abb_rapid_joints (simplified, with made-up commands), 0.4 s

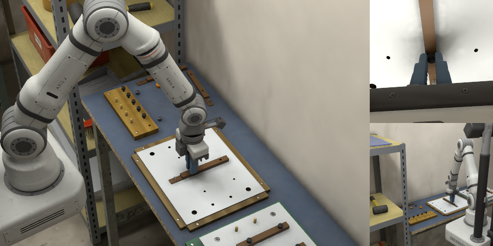R joints 24 31 122 0 27 -19, 463 -180 44, 0 0 -100, -8 -100 0, 12. Torso joints 544. Base. Camera -238 -1203 1344, 41 62 -67, 84 -55 0
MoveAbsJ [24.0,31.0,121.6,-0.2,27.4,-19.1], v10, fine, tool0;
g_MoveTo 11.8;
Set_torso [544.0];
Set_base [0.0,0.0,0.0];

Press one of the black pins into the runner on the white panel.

MoveAbsJ [24.1,31.6,121.5,-0.2,27.1,-19.1], v10, fine, tool0;
g_MoveTo 0.0;
Set_torso [543.2];
Set_base [0.1,0.0,0.0];
